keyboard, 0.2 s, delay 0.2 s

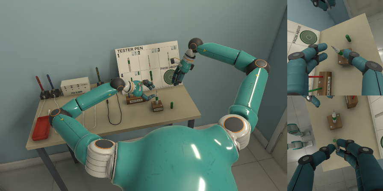R 139 674 950, -38 92 0, -1 0 100, 1, tips 0 -8 146, 12 11 148, -12 8 146. L 5 708 922, 70 55 45, 13 51 -85, 32, tips 0 25 146, 12 -24 147, -12 -24 147. Base. Camera 863, -4 62 78, 100 6 0

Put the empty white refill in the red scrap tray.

R> d1 j2 x1 L> d4 f4 w4 x2 thumb 0 -3 0 index 0 3 0 middle 0 3 0
